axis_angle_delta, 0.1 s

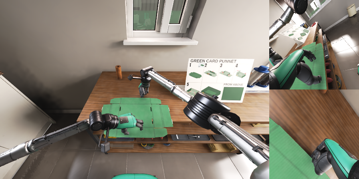R 591 -59 11, -51 -8 -85, 84 16 -52, 0, tips 21 44 80, 18 46 123, 6 44 74, -10 40 66, -22 38 60. L 356 3 16, 8 -25 -96, -28 92 -26, 60, tips 15 -9 124, 23 -84 126, 6 -85 126, -10 -40 66, -21 -39 60. Base. Head 0 35. Camera 140 0 508, 74 0 -67, 0 -100 0

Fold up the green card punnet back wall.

right position: -1.0 0.0 0.0; rotation: 0.01 0.99 -0.14 0.4; thumb: 0.0 0.0 0.0; index: 0.0 0.2 0.1; middle: 0.0 0.0 0.0; ring: 0.0 0.0 0.0; little: 0.0 0.0 0.1
left position: 0.0 0.1 0.2; rotation: 0.89 0.46 0.00 1.1; gripper: 5.4; thumb: 0.0 -0.5 0.0; index: 0.0 0.4 0.0; middle: 0.0 0.5 0.0; ring: 0.0 0.1 0.0; little: 0.1 0.0 0.0
base: 0.0 0.0 0.0
